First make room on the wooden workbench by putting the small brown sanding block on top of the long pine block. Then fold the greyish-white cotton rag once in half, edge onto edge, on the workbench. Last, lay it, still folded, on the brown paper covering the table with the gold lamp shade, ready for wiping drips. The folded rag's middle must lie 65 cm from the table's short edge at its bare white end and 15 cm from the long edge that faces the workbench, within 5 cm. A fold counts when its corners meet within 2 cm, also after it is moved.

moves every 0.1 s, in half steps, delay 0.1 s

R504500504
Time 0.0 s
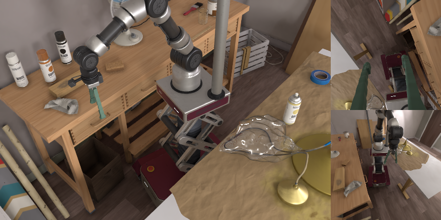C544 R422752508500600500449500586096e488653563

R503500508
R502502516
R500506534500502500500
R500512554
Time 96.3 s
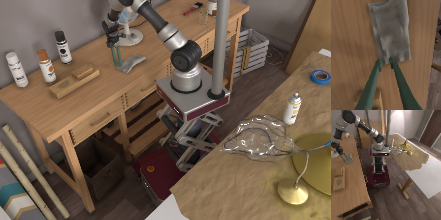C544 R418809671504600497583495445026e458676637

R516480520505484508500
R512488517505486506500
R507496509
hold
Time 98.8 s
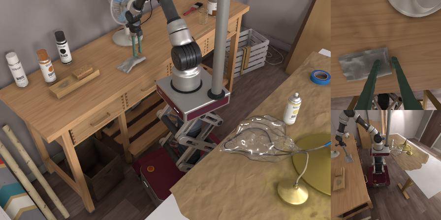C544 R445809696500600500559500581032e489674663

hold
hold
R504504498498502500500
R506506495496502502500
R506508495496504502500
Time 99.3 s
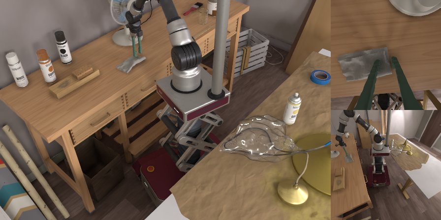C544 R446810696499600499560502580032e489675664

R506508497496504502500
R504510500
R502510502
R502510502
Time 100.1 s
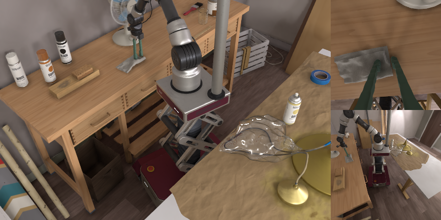C544 R446814695498600497561504579033e489677666

R502498502
hold
hold
hold
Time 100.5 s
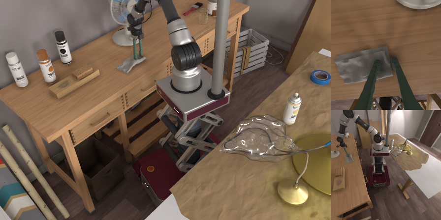C544 R446814695498600497561503579032e489677666

R502500502
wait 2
R502502502
R502506502500500500468
hold
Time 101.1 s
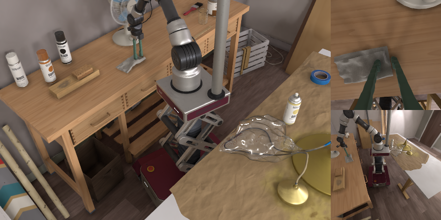C544 R446814695498600497561503579032e489677666

hold
R502506504500500500500
hold
hold
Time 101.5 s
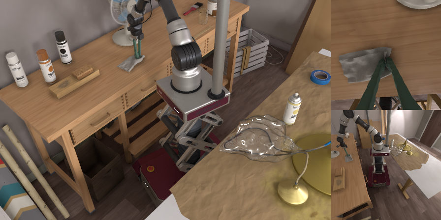C544 R446814695498600497561504579002e489677666

R502496502
R500482498502500500500
R497462494504500498500
R495450492
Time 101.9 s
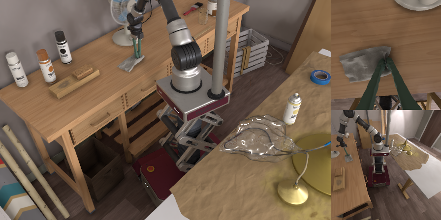C544 R445810694499600499561502579002e489674663

R497456492502500498500
R500470496502500498500
R500486500
R500494502
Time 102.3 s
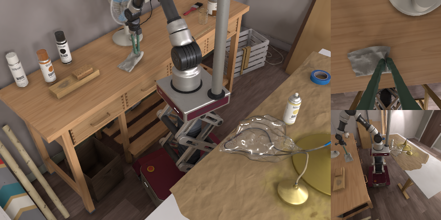C544 R445803693500600500561500579002e489670658

R502500502
hold
hold
hold
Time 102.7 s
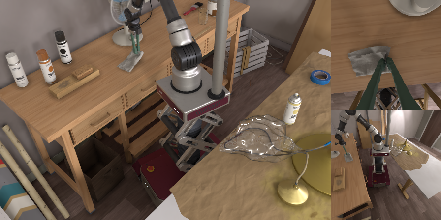C544 R445803693500600500561500579002e489670658

R500492500
R498480496
R495462492
R495448489
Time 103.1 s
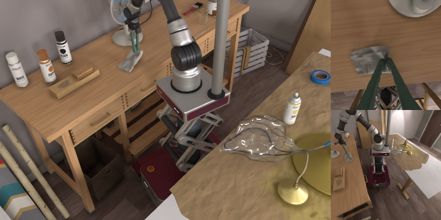C544 R444799692500600500561500579002e490667656

R490430487
R488418483
R486410479
R488412479
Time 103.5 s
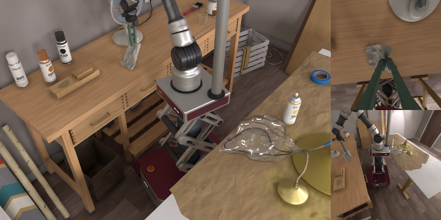C544 R441782688500600501561500579002e493659646

R490424485e502478464
R493440489
R495460494498500500500
R498476496
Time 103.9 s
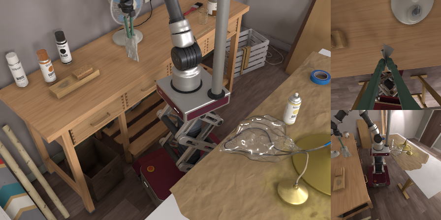C544 R439769685500600500561500579002e497654640

R500488500
R502496502
hold
hold
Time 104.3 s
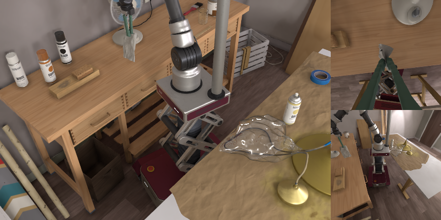C544 R438767685500600500561500579002e497654639

hold
hold
hold
hold
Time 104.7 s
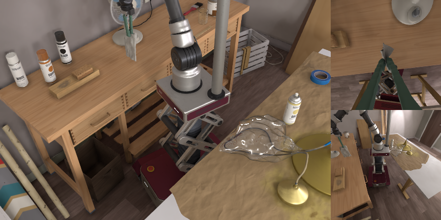C544 R438767685500600500561500579002e497654639

hold
hold
hold
hold
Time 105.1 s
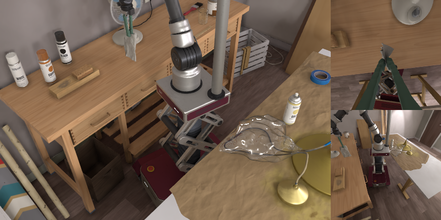C544 R438767685500600500561500579002e497654639

hold
hold
hold
hold
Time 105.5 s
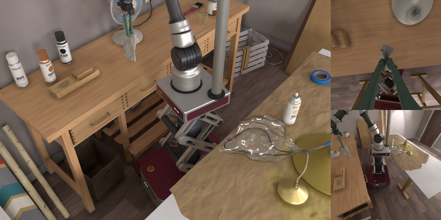C544 R438767685500600500561500579002e497654639

hold
hold
hold
R502500500
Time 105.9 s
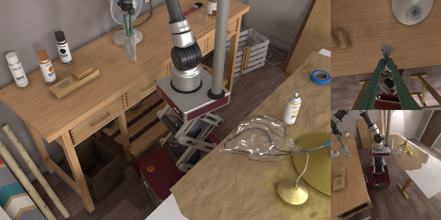C544 R438767685500600500561500579002e497654639

R499500494
R496498484
R490498469
R484498451
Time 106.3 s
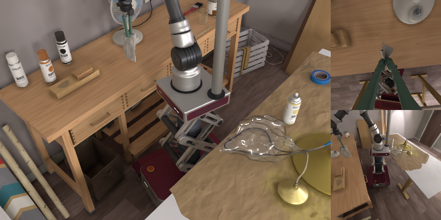C544 R437767681500600500561500579002e496653637

R478498432
R472496415
R466496397
R461496386498502500500
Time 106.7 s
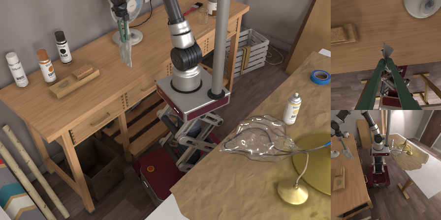C544 R430767663500600501561499579002e495650628

R460496380
R464496377
R470498375
R474498376e466504468
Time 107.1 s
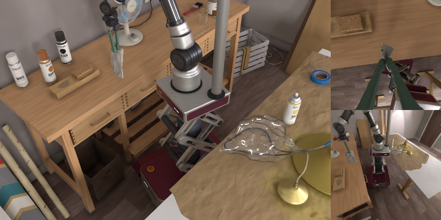C544 R421767636500600501562499579002e492648618

R482498375498502502500e466506470
R490500376
R498500377
R504502375
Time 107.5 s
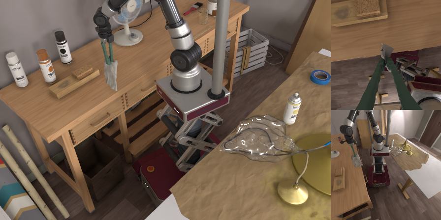C544 R418767605500600501562499578002e491647609

R510502374
R518502375498502500500
R526504374
R532504376
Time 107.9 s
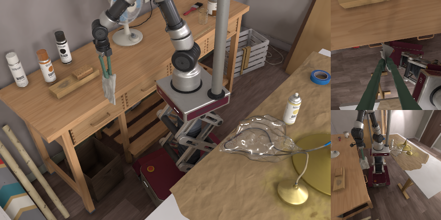C544 R421768581500600501563499578002e491646600

R538506377e454516467
R543506378496502498500
R547508382
R554508385
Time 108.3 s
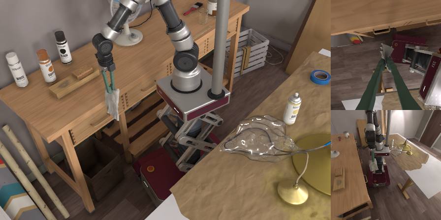C544 R430770551500600500564500577002e489646593

R562510388
R568512392
R573514397498502500500
R579514401e461526440
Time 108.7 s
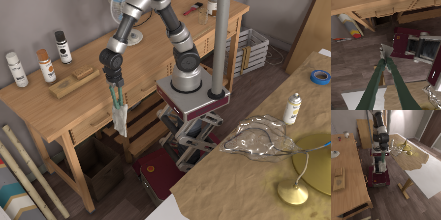C544 R443773530500600501564500577002e488648582

R584514404e463528438
R590516405e466530431
R592516407
R595518411498502498500
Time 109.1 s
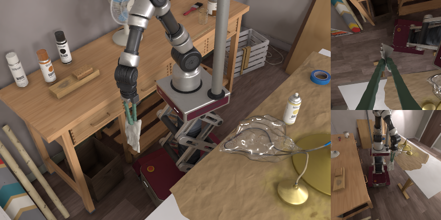C544 R461777509500600501564500577002e488650571

R597518413
R599518416
R601518418
R606518422498502500500e499542416
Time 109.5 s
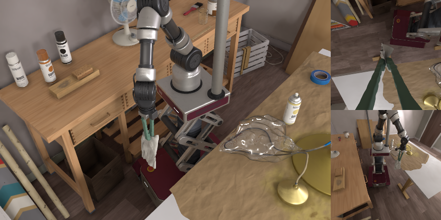C544 R482781490500600500565500576002e491655555

R608520425e503544417
R609520429
R611520431
R613518435
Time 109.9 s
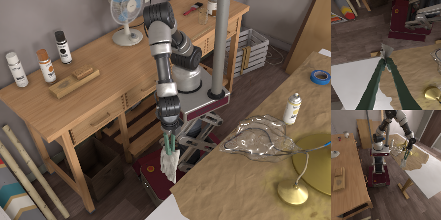C544 R505786474500600500566500575002e498661540

R614520437498502500500
R612520439e526556427
R601518446e521556435
R587514452e522552443
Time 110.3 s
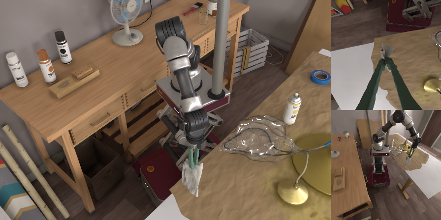C544 R528790460499600500566500575002e509670526

R570512462e519544456
R555508470498502498500
R538506482
R523502489
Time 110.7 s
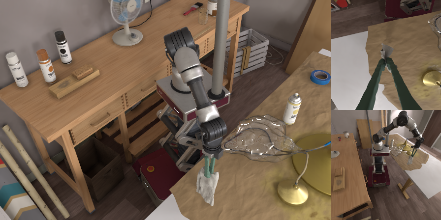C544 R540793453500600500567500574002e516675520

R512502497
hold
hold
hold
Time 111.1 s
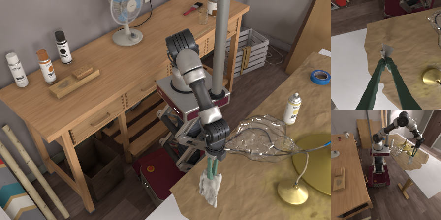C544 R541793452500600499567500574002e517676519

hold
R502498502
hold
R504502502
R506512503502498500500
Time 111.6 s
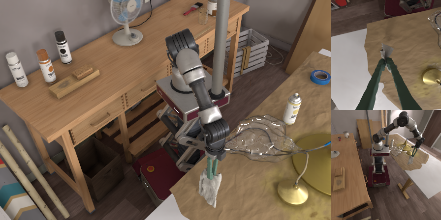C544 R541793452500600499567500574002e517676519

R511526507502496500500
R519546510500494500500
R526560517500494502500e511532475
R536568530500494502500e534526478
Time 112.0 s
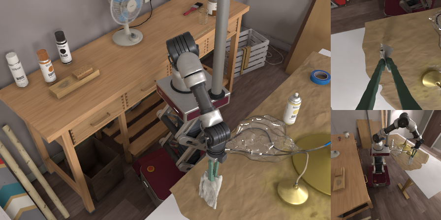C544 R544801454500600500565499576002e520680516

R541564540e541520485
R544562549e547516491
R544558551e552516494
R546554553e552518494
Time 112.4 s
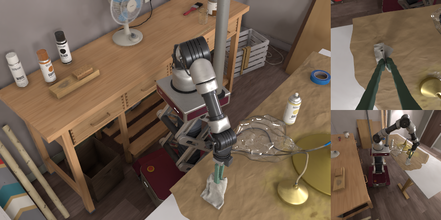C544 R552815462500600501563500578002e535682515

R544550551e548520495
R542544550e538520496
R540540548e534520496
R540538548e528520495
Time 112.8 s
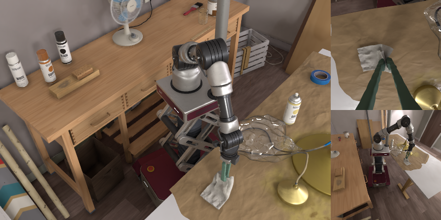C544 R561825473500600500563500578002e549685517

R537536544e519520492
R530536535e513524488
R521534526e504524485
R514528515e494522483
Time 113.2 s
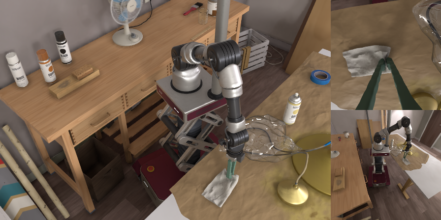C544 R568834482499600500563500578002e559689518

R507518509e484516482
R504508504e476510483
Re470504483
hold
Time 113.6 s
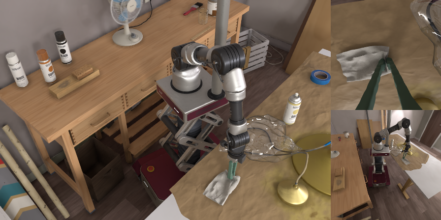C544 R569837483499600500563500578002e560691517

hold
R502500502500500500526
hold
hold
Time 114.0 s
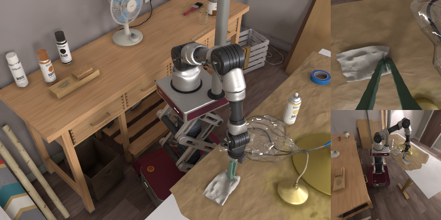C544 R569837483500600500563500578012e560691517

hold
R502496502
R504488504
R507476505
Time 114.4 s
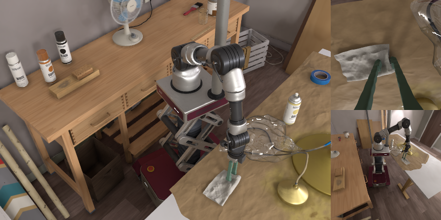C544 R569836483500600500563500578028e560690517

R509460509
R509446511500500500532
R509432511
R507428509500500500540
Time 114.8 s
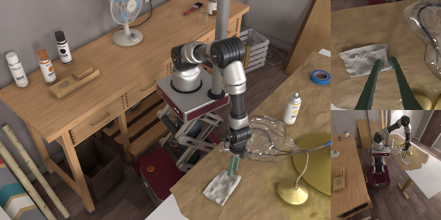C544 R571825484500600500563500578047e559681523

R507432507500500500540
R505446506502500500527
R504464504
R504480502
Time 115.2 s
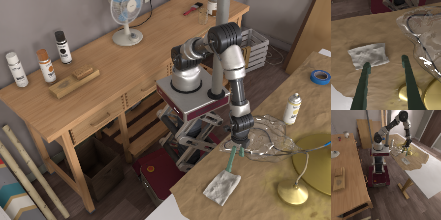C544 R571814485501600500563499578096e556673530

R502492502500498502500
hold
hold
hold
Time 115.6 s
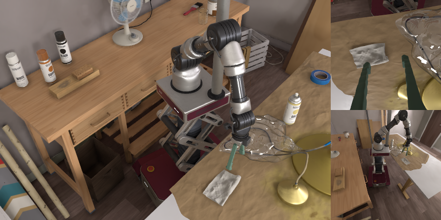C544 R572812486500600500562500578096e556672530

R498500496500494500500
R493504493500486500492
R484508486500474500500
R475512479500462500484
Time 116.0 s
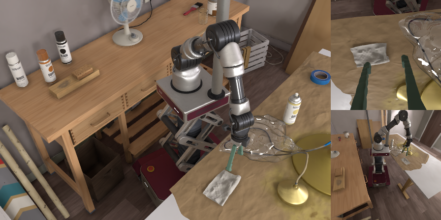C544 R569813483500600501550500586083e554673528

R465516474498448500500
R460520470498440500491
R458520468500438500500
R456520467500436500491
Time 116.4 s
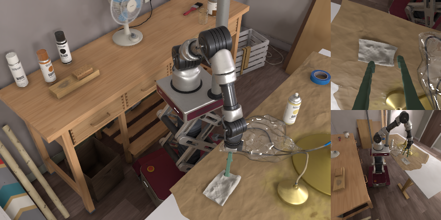C544 R561817477500600500514500599069e545677521

R456520467500436500500
R458520468500436500491
R458520468498438500500
R458520468498438500491e413538463
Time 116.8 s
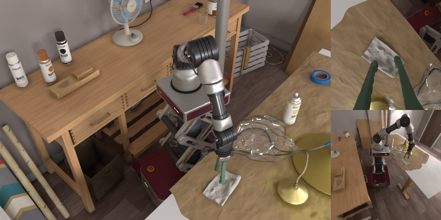C544 R550822469500600500461500592047e533682515

R458522468498438500500
R460528468500440500495
R467534472500450500500
R473538479498462500500
